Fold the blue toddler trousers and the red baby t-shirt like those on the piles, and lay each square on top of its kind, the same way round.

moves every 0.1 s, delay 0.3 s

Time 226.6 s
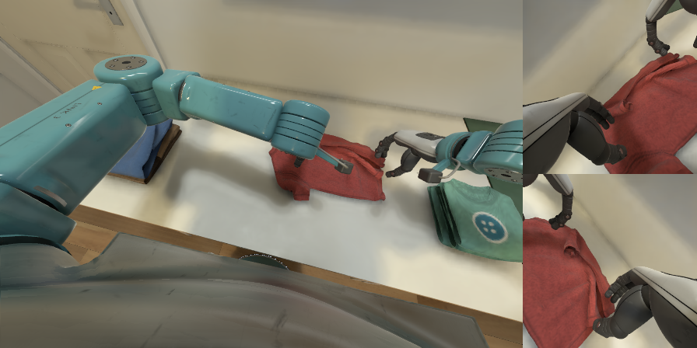C561 R580596312500600500491500600042t515518625i521576626m504575625e632530236 L525596318500600500466500406042t515482624i521425625m504425625e447550318 E512562

R502504514505503501500 L492502484500502500500e498500501
R502505515505504501500 L491503482500502500500e498501500
R503505515505504500500 L492504482500502500500e499503499
R502506513505503499500 L493506482500502500500e500505499
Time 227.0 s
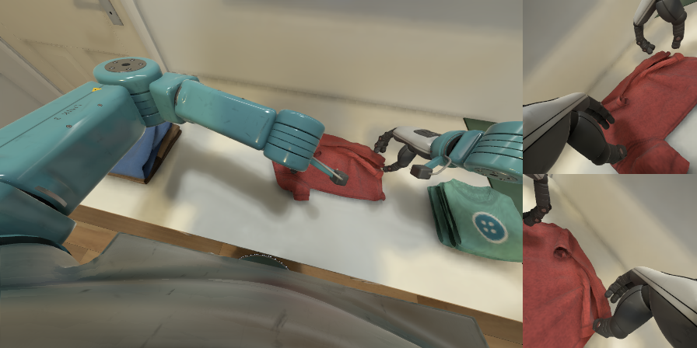C561 R580597317500600507495493600042t515518625i521576626m504575625e632531238 L523597312500600500464500407042t515482624i521425625m504425625e446550318 E512562

R501508511504503500500 L493509483
R502508509503503500500 L494509486499501500500
R501505507503502500500 L495508489500502500500
R500504504 L496507492
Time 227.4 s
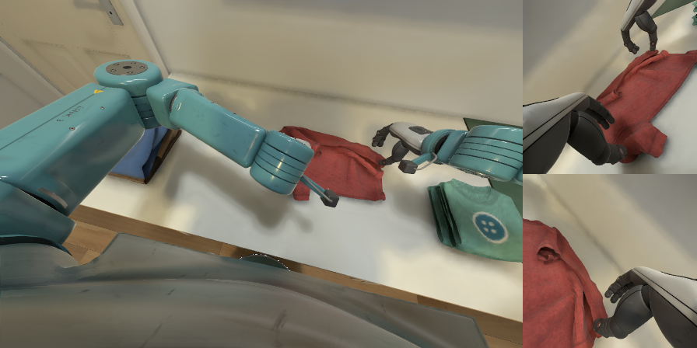C561 R581599323500599513500487599042t515518625i521576626m504575625e631533242 L519599305500600501462501408042t515482624i521425625m504425625e446551318 E512562

R501504503 L498506495
R501503502501500500500 L499503497
hold
hold
